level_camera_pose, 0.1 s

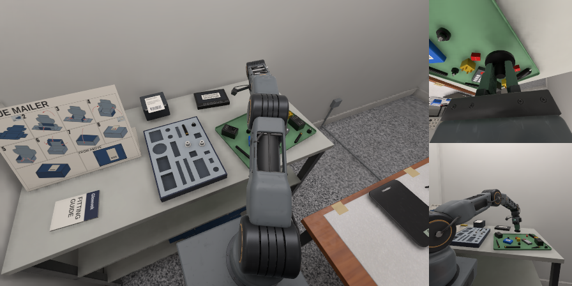R 205 589 720, 21 98 2, -7 0 100, 20. Base. Head -21 50. Camera 672, 0 77 64, 100 0 0
R551647430521598502493500600020 B500500500 E500500

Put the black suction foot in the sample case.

R540646424521598501493500600000
